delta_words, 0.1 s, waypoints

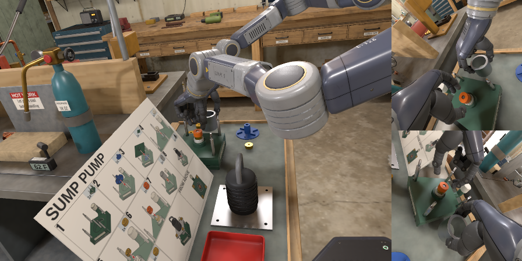R -24 450 886, 0 100 0, -89 0 -45, 48, tips 17 17 124, 25 80 125, 6 80 125, -10 43 56, -22 42 51. L -57 405 767, 1 100 -1, 58 -1 -81, 37, tips 16 -22 124, 23 -74 125, 6 -73 125, -10 -40 66, -21 -39 60. Base. Camera 546, -7 49 87, 99 15 0

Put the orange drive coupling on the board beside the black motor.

R right 5 down 29 away 12 cw 1 close 14t504546481i497474494m499475492r500500500l501498502 L left 3 down 7 away 8 tipleft 1 open 3t500502500i500500500m500499500r500500500l500500500 B500500500
